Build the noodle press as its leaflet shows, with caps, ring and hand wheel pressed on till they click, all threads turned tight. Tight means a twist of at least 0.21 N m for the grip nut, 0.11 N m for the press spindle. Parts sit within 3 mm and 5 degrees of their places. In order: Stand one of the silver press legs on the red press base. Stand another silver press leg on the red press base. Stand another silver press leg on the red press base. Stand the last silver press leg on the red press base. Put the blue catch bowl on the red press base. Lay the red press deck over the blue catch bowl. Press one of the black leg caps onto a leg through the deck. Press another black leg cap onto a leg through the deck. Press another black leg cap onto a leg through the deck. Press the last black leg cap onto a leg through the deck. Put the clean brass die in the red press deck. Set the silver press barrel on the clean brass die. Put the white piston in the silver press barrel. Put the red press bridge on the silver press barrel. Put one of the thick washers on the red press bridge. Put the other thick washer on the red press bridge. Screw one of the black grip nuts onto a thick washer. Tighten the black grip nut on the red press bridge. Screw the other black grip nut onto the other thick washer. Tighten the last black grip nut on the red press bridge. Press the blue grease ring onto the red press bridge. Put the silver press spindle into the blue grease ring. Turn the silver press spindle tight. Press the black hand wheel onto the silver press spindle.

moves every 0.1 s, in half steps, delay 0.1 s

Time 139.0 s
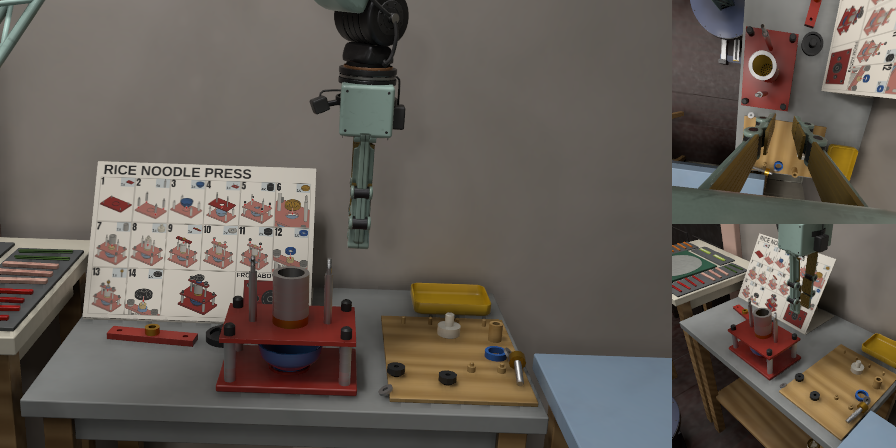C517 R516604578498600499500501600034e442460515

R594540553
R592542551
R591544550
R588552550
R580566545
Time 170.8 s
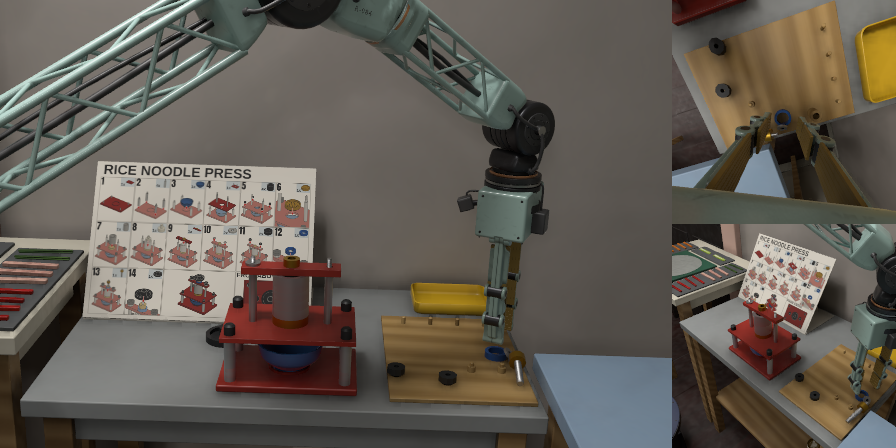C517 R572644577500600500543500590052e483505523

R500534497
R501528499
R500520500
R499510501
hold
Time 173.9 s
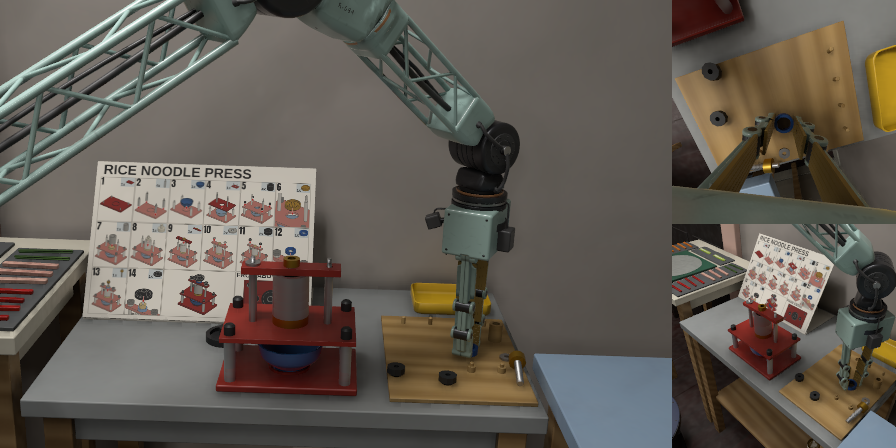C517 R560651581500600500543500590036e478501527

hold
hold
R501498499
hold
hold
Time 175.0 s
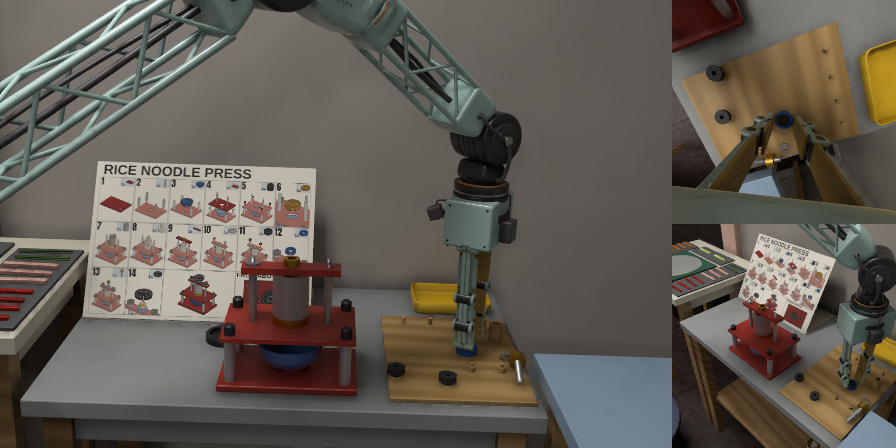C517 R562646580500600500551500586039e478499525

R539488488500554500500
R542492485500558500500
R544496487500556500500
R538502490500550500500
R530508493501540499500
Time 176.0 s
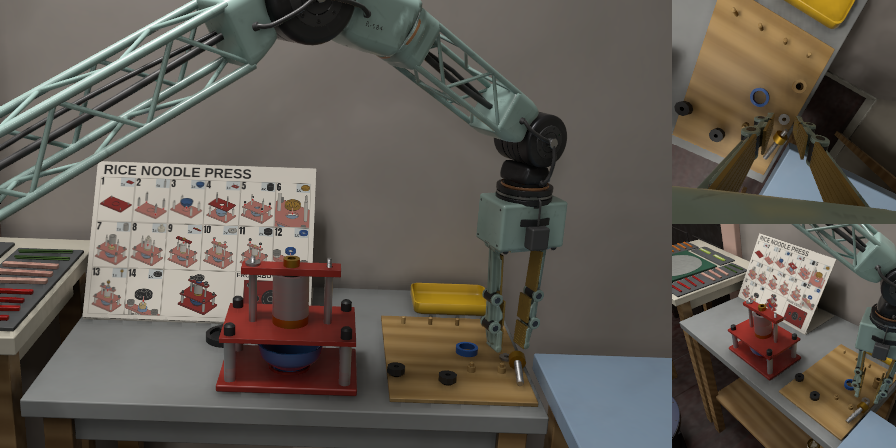C517 R577646575500600500594500533039e486508522

R500500500500500500500
hold
hold
hold
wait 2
R500514500
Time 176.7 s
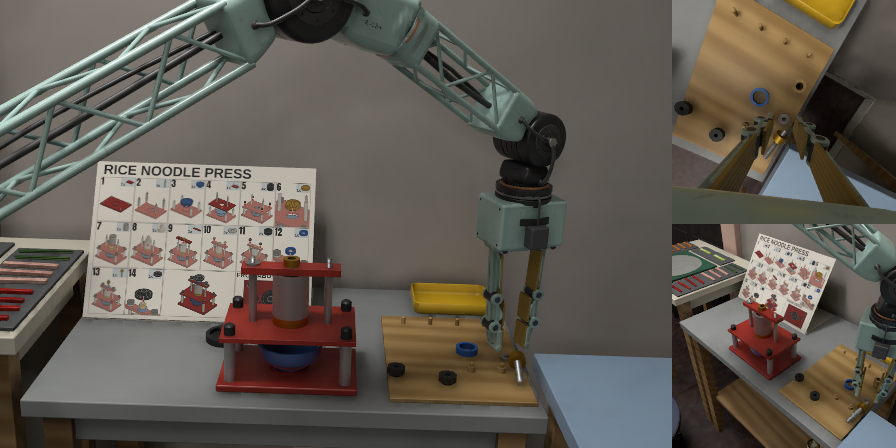C517 R577646575500600500594500533039e486508522

R499526501
R499528501
R499518501
R500510500
R500506500
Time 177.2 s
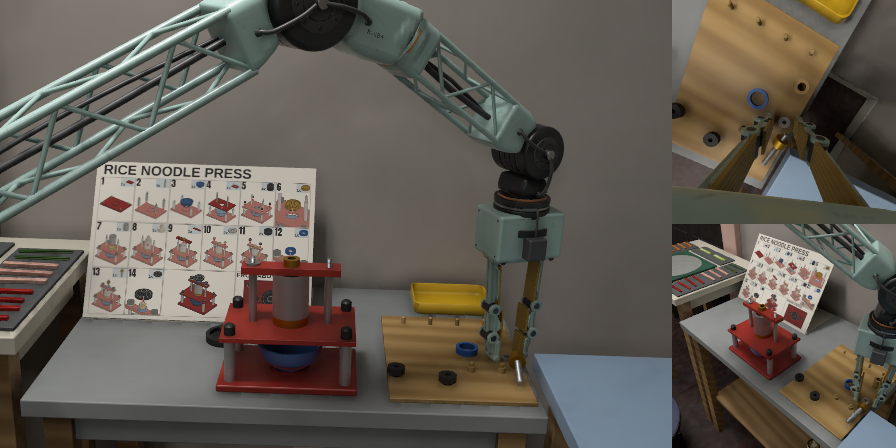C517 R577652576500600500594500533039e487510523

hold
R500500500500500500472
hold
hold
hold
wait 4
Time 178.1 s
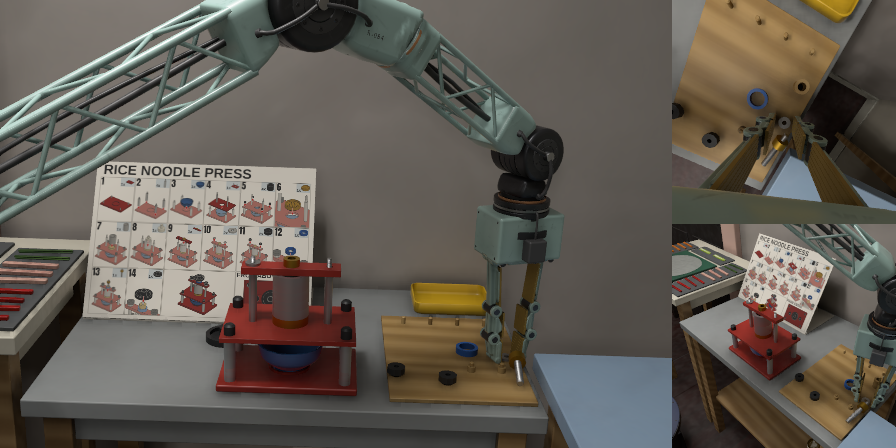C517 R577652576500600500594500533023e487510523

hold
hold
hold
hold
R499482501
R493460499500496500500
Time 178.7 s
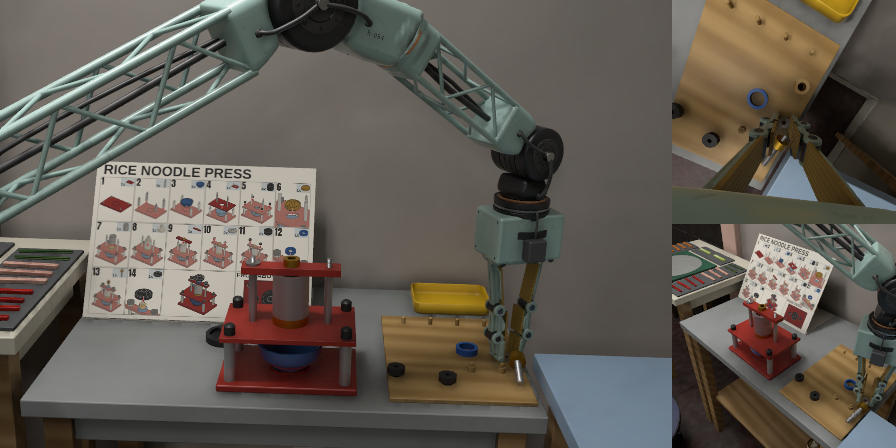C517 R577651576500600500594500533021e487510523

R470440493500488500500
R445432488500478500500
R423430484499470501500
R414434482497468503500
R409440481497466506500
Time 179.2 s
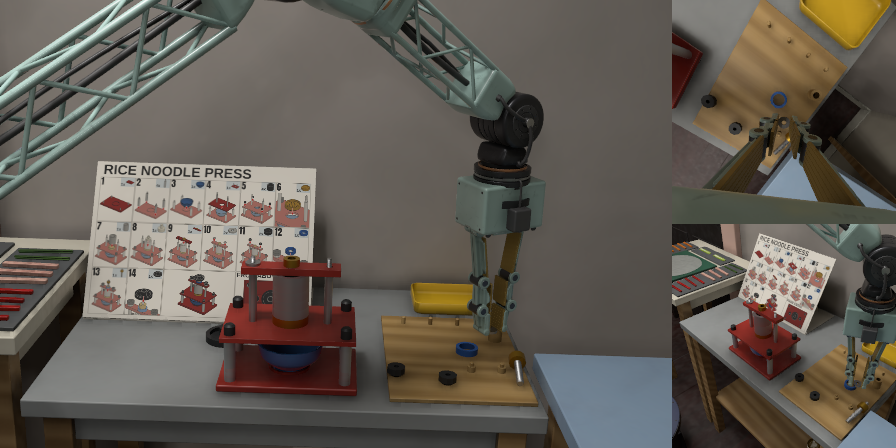C517 R563635573502600501587498550021e473488518

R408442480497464506500
R408442480497464506500
R406442481497464506500
R408442480497464506500
R408442480497464506500
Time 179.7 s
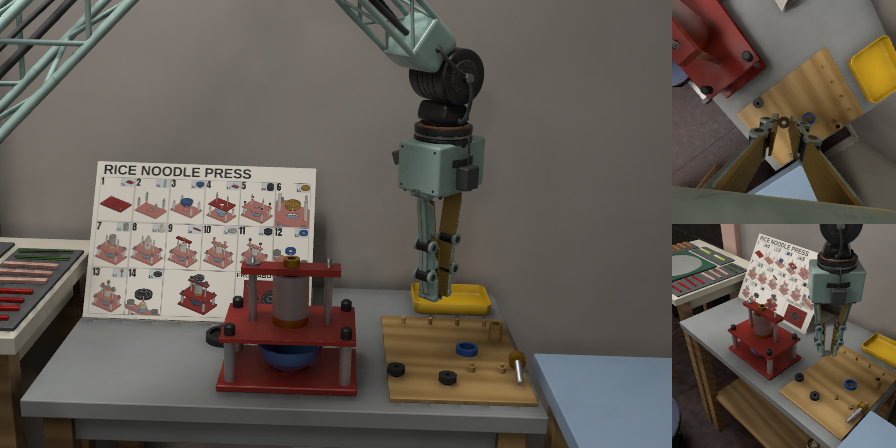C517 R538619568502600501565498576021e454466512

R408442480499464504500
R406444481499464504500
R409444481496466504500
R414448482496466504500
R423458484497470506500
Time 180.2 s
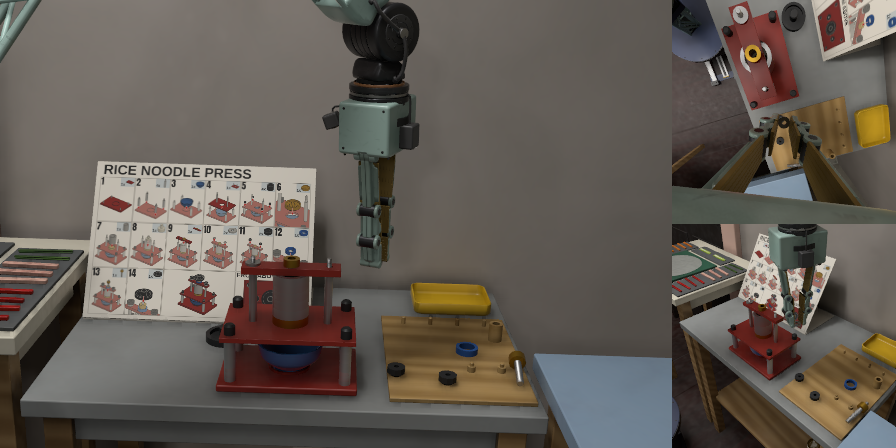C517 R513603563502600501536498593021e432449503

R436470485497474506500
R456488491497482506500
R473502496499490504500
R490506499
hold
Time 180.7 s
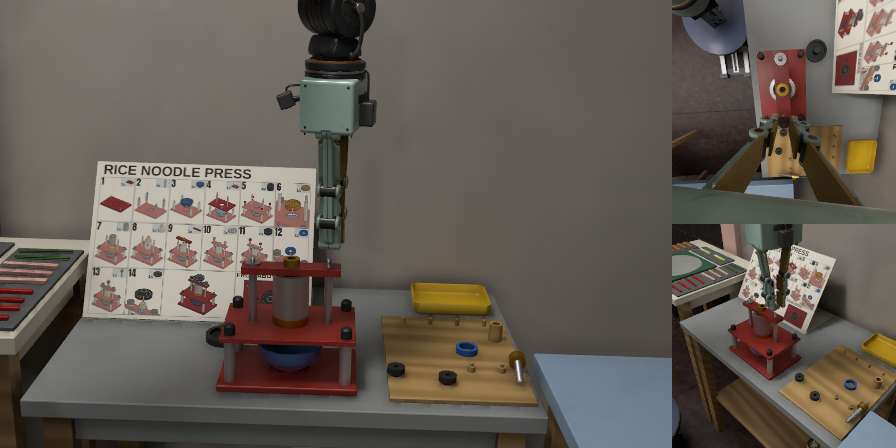C517 R500599560501600500519500598021e425444500

hold
hold
hold
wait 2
R500514500
R500528500
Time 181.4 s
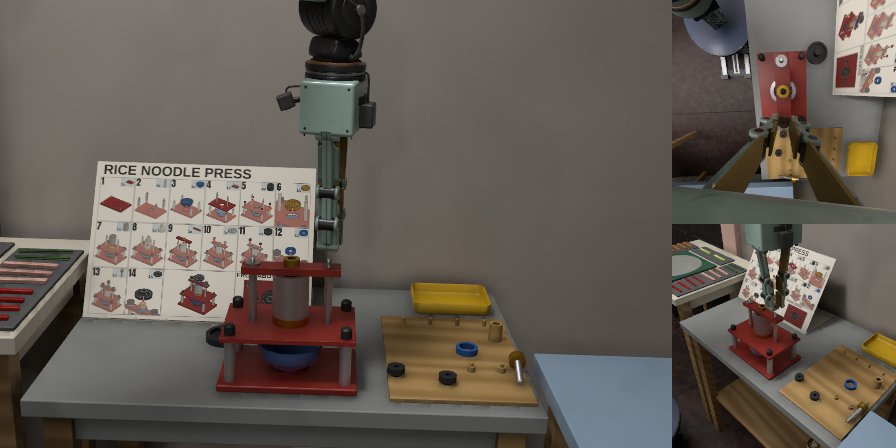C517 R500599560500600500519500598021e426445500

R501534501
R500528500
R500520500
R500512500
R500506500
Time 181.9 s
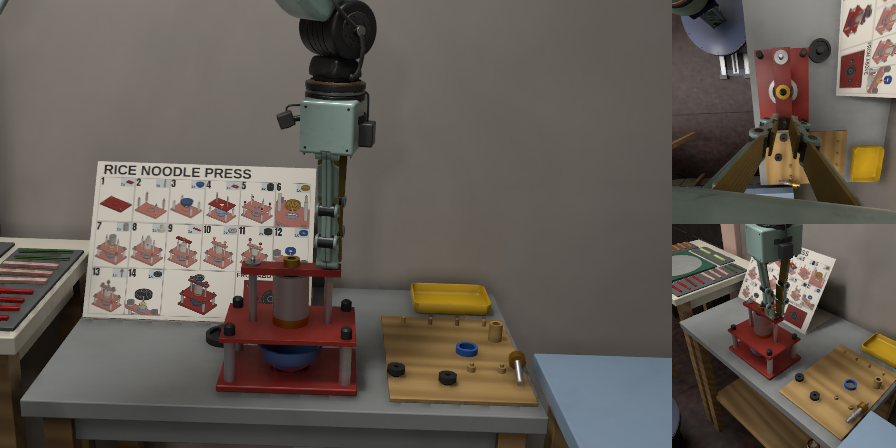C517 R500606560500600500519500598021e429447503

hold
hold
R500500500
R500498500500498500516
hold
hold
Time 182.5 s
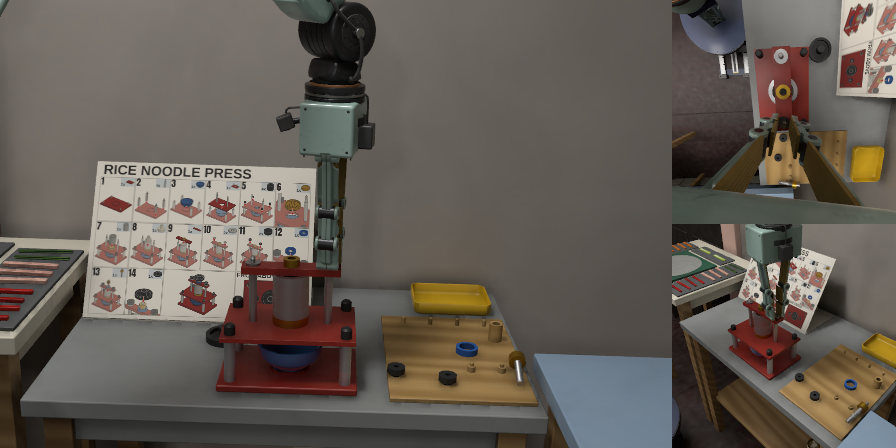C517 R500607560500600500518500598022e429447503

hold
hold
hold
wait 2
R500482500500500500507
R501466501
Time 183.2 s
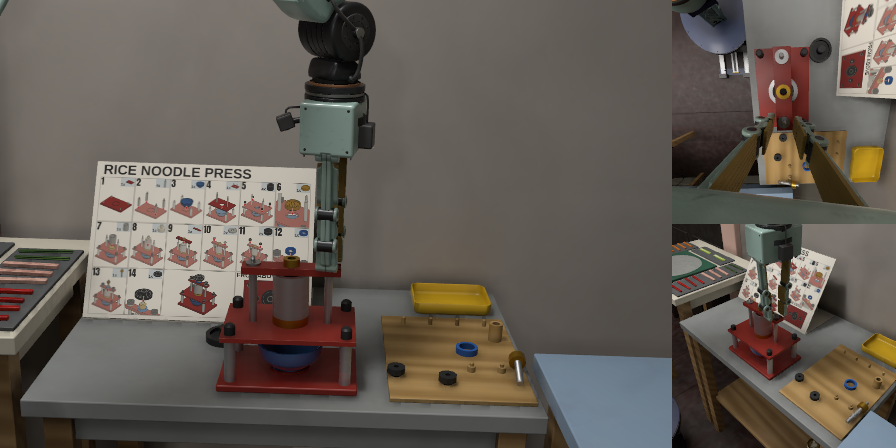C517 R500605560500600500518500598038e428446502

R514466500500492500500
R533482498500480500500
R555508495499466501500
R572530495500456500500
R583552495500450500500
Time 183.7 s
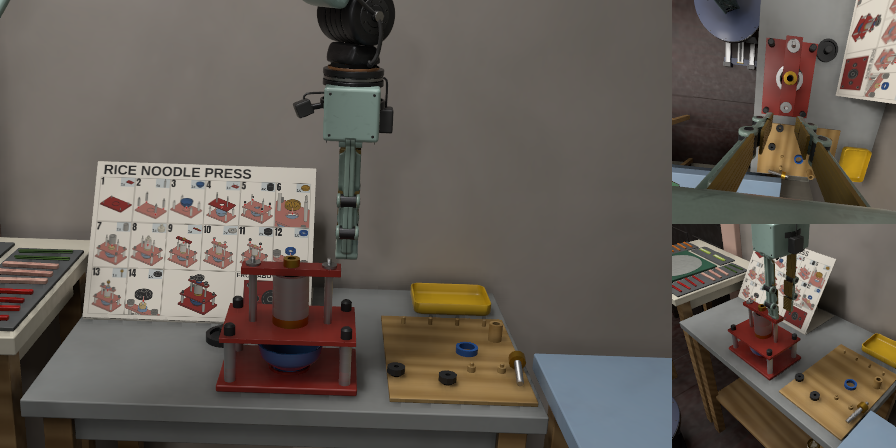C517 R511603559500600500494500600045e434449502

R582562494500450500500
R571578497500458497500
R554590497501468496500
R533598498501480496500
R517602497501490496500
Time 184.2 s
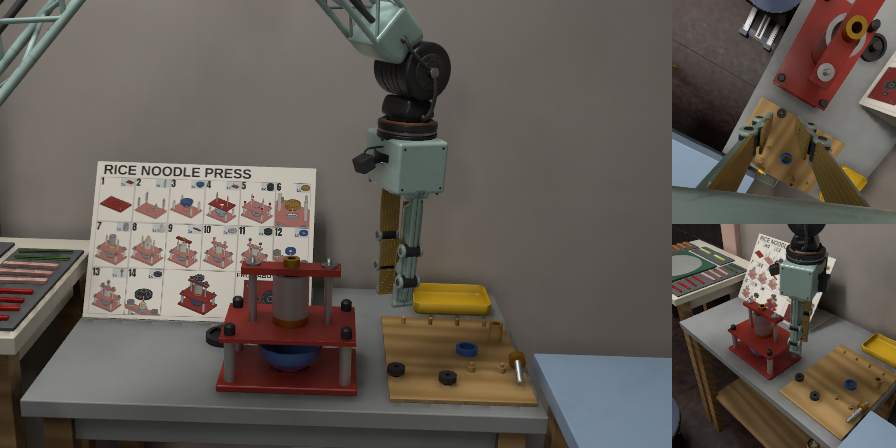C517 R528625558498600500460499592045e453464509

R504590499
R500574500
R499552501
R499534499500500497500
R499516499
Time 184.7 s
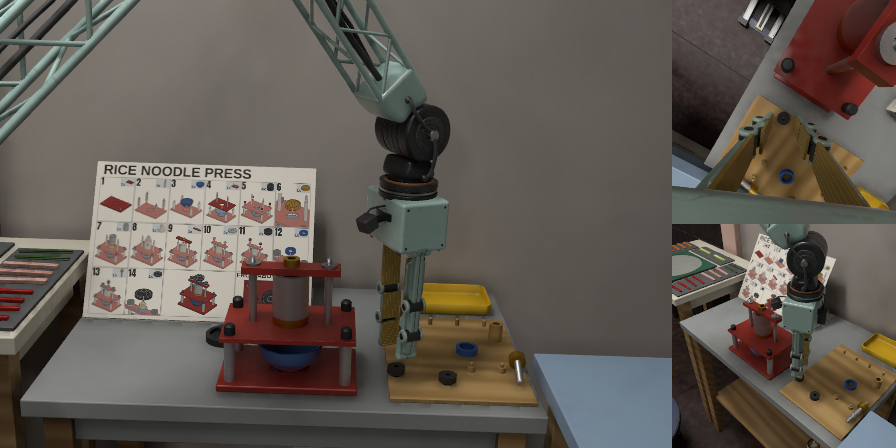C517 R528643558499600500458500591045e461472513

hold
hold
hold
hold
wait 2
R500504500500512500500
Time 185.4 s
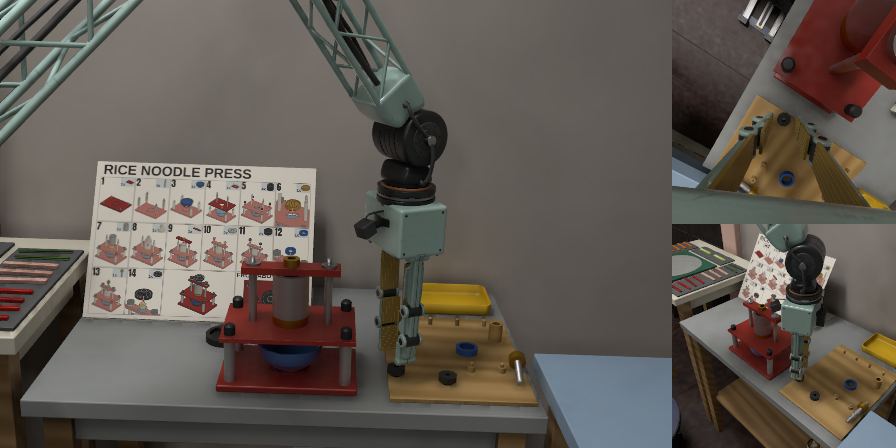C517 R528643558500600500458500591045e461473514

R500510500500526500500
R500518500500536500500
R500522500500536500500
R500526500500524500500
R500526500500510500472
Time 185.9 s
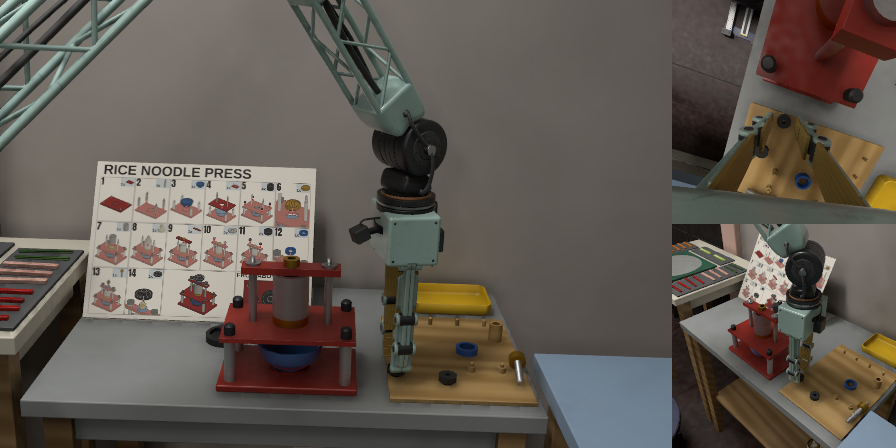C517 R528648558500600500485500599045e463475515

R500516500
hold
R500500500
hold
hold
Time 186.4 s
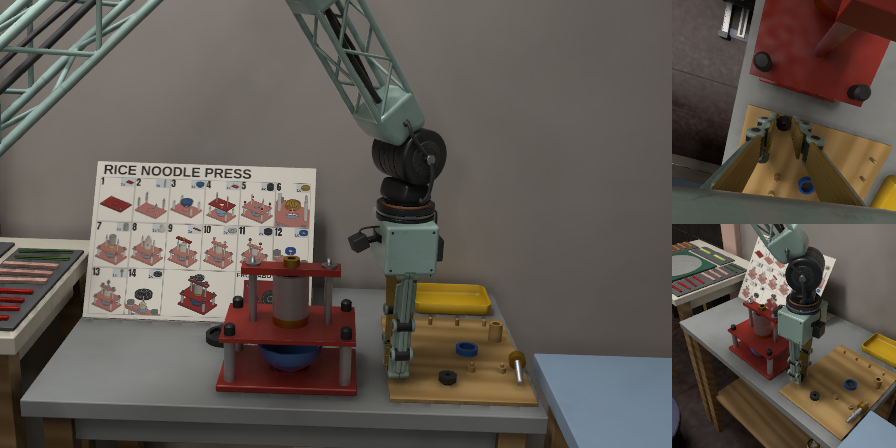C517 R528650558500600500486500599028e464476516

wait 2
R500482500
R500460500
R500430500
R500410500
R500396500
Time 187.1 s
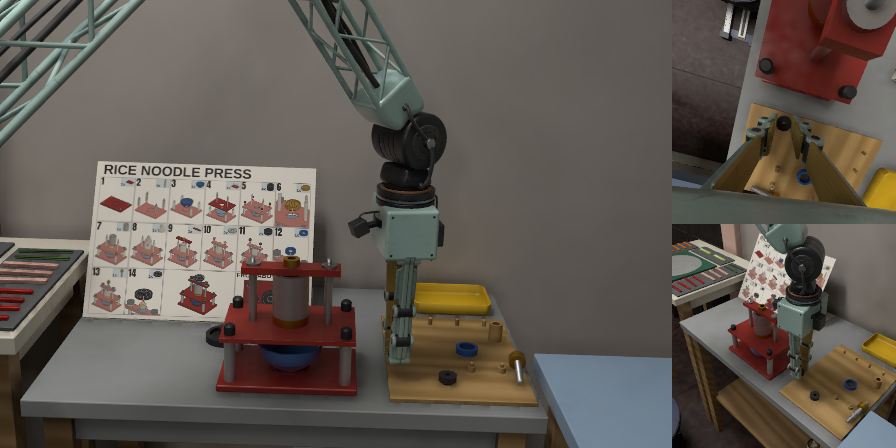C517 R528640558500600500486500599028e457469512

R500394500
R500394500499498501500
R494396500499492501500
R486406500499476501500
R476420502499458501500
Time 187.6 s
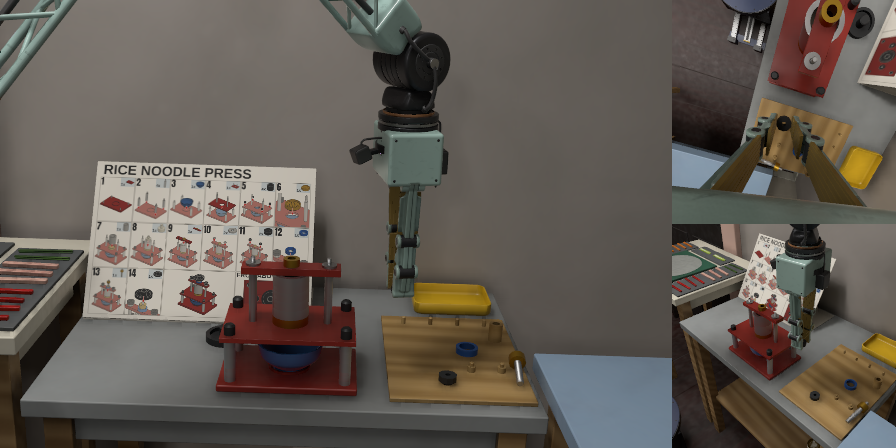C517 R527610558501600500480500598028e445456504

R470446502499448501500
R466470500497442503500
R466490500499440501500
R465496502500440503500
R465498502500442503500
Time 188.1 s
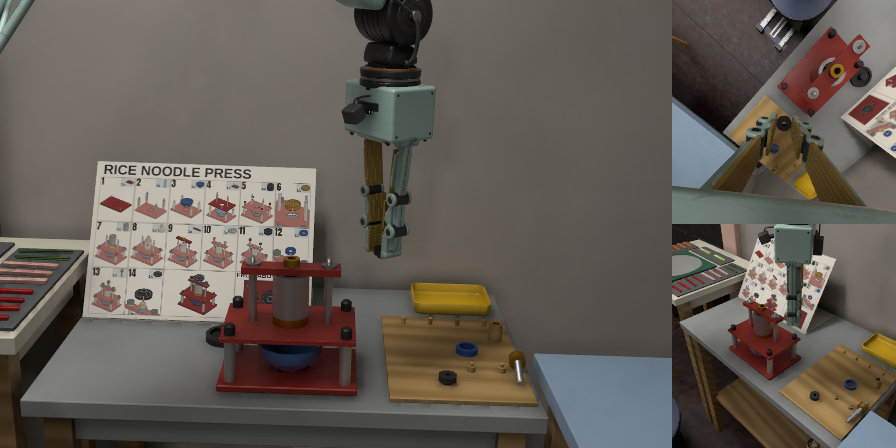C517 R518600558501600500434501575028e436450501

R465500502499442501500
R465498502499440501500
R465496502499442501500
R466498500500442503500
R466498500501440501500
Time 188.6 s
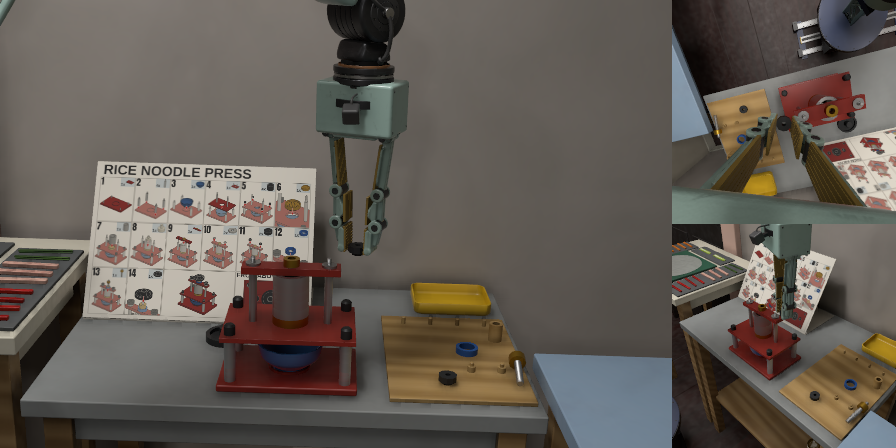C517 R509599559501600499404501528028e430447501

R466498500501440501500
R465496502500442500500
R463498500499442501500
R465498502499440501500
R465498502499440501500
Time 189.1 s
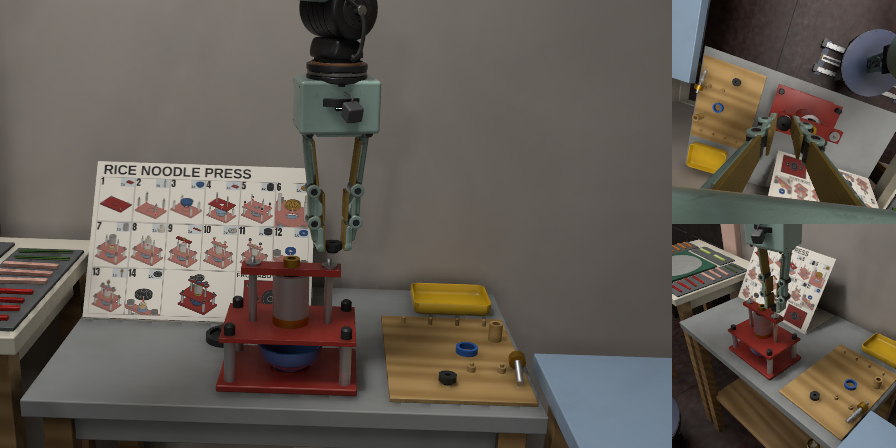C517 R499599559501600500404501471028e424444500

R465496502500442503500
R466498500500442503500
R466498500501440501500
R465498502500440500500
R463496500499442501500
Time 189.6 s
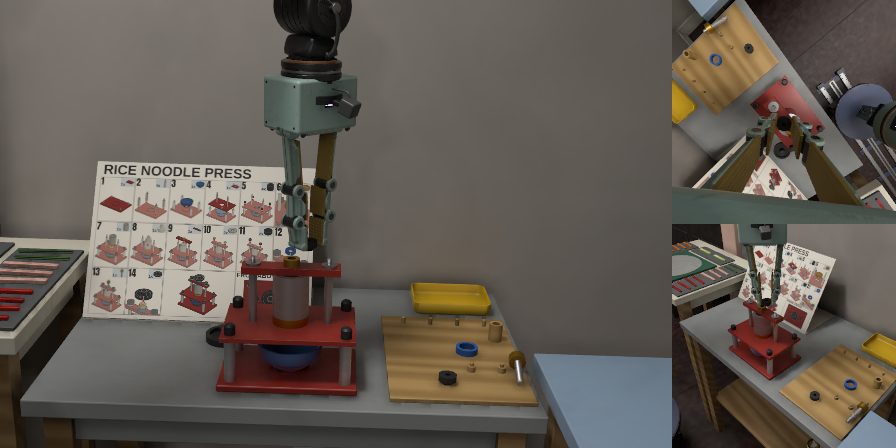C517 R489598559501600500436501423028e418441498

R465498502499442501500
R466498500500440503500
R465498502501440501500
R466498500501442501500
R463498500499442501500
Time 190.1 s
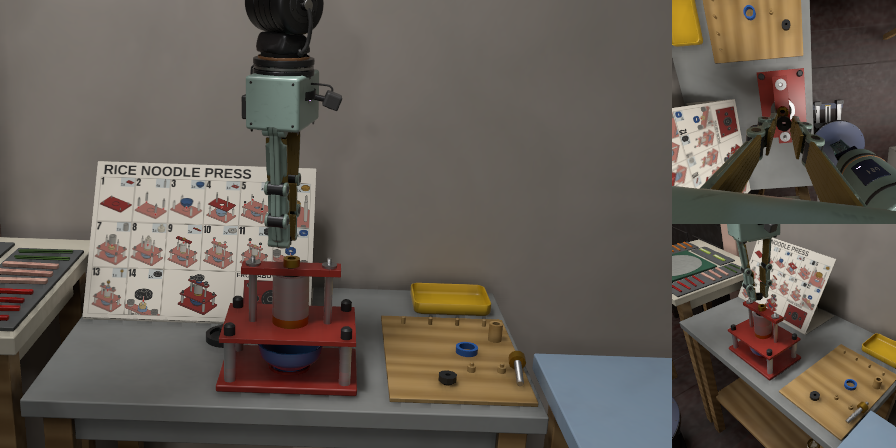C517 R480598560501600500489500401028e412438496

R466498500499442501500
R467496502500448503500
R475498500500456503500
R480498500501466501500
R487500502500478500500
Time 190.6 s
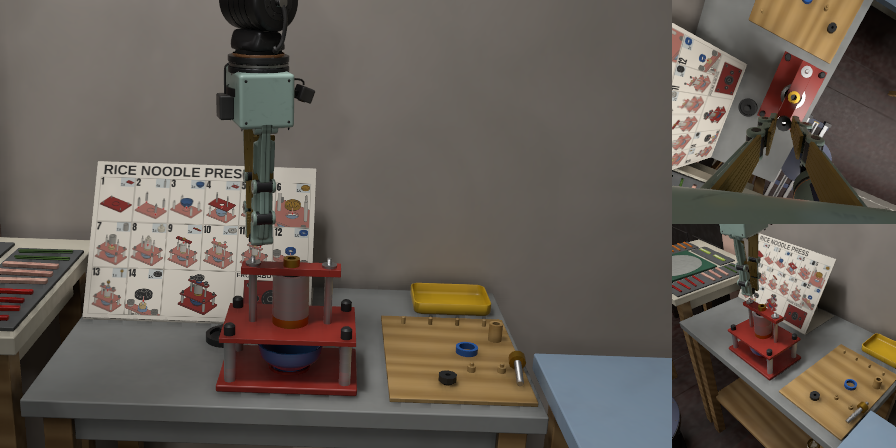C517 R471597560501600500537500407028e407436495

R494500500500490500500
hold
hold
hold
hold
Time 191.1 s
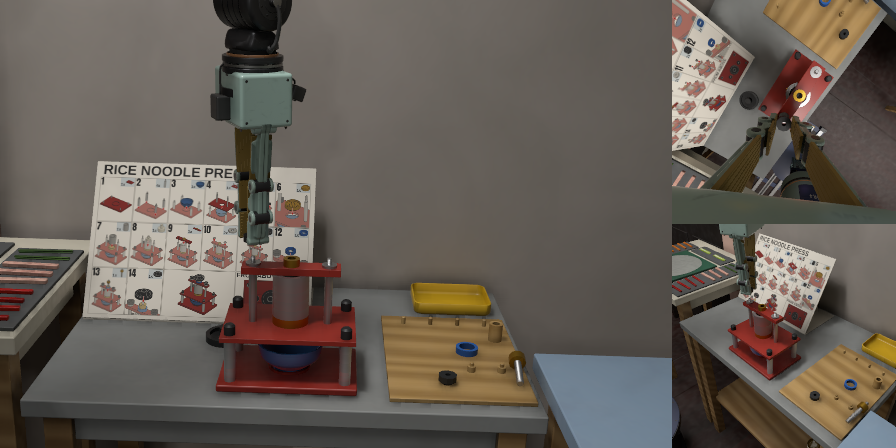C517 R470597560501600500543500410028e407436495

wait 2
R500512500
R500524500
R501526501
R500520500
R500514500500500500500
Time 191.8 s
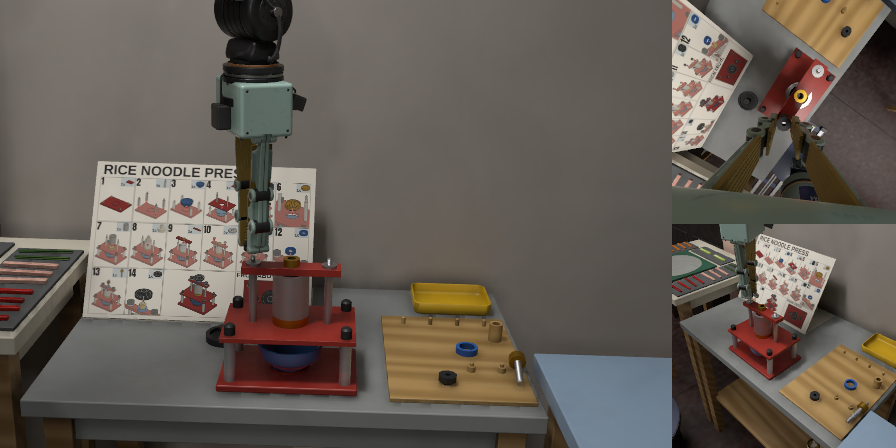C517 R470602560500600500543500410028e409438498

R500510500
R500504500
hold
hold
R500502500500518500500
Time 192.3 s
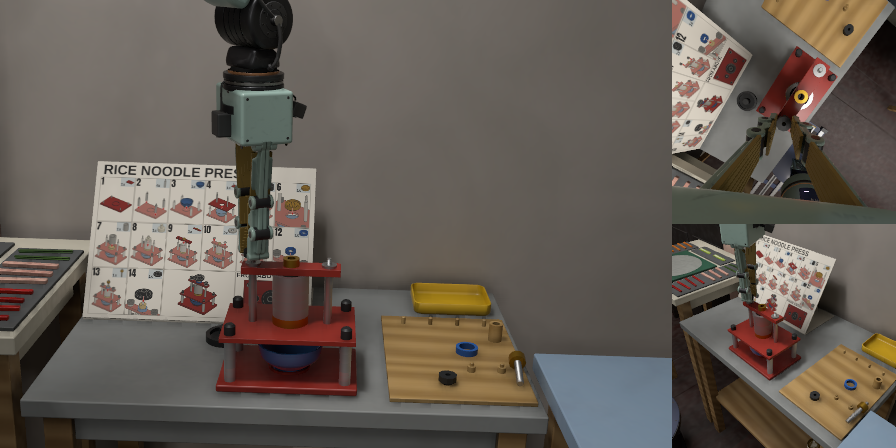C517 R470603560500600500543500410028e410438498

R500502500500540500500
R500502500500558500500
R500502500500572500500
R500502500500578500500
R499502501500580500500
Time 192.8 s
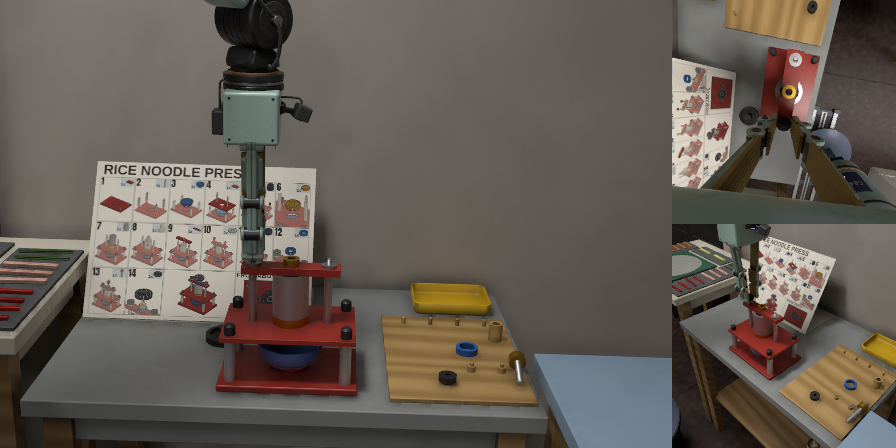C517 R470603560500600500488500401028e410438498

R499502501500580500500
R500502500500580500500
R500502500500580500500
R499502501500580500500
R499502501500580500500
